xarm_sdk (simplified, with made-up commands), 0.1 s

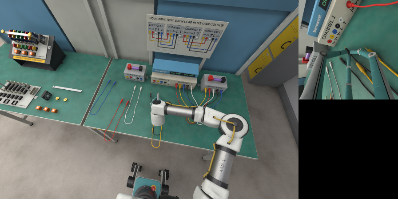R 724 44 28, 80 11 -59, -58 -8 -81, 9, tips 0 -10 200, 9 7 200, -9 8 200. Base. Camera 232 8 890, 47 10 -88, 20 -98 0
arm.set_servo_cartesian([723.9, 43.7, 28.4, -126.0, -0.1, -82.3])
arm.set_gripper_position(46)
arm.move_thumb(0.0, -9.9, 199.8)
arm.move_index(9.3, 7.5, 200.0)
arm.move_middle(-8.8, 7.5, 199.8)
base.move(0.0, 0.0, 0.0)

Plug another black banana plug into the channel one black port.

arm.set_servo_cartesian([723.7, 44.7, 40.1, -126.0, 0.0, -82.2])
arm.set_gripper_position(31)
arm.move_thumb(0.0, -9.9, 199.9)
arm.move_index(7.4, 6.6, 198.8)
arm.move_middle(-6.8, 6.1, 199.0)
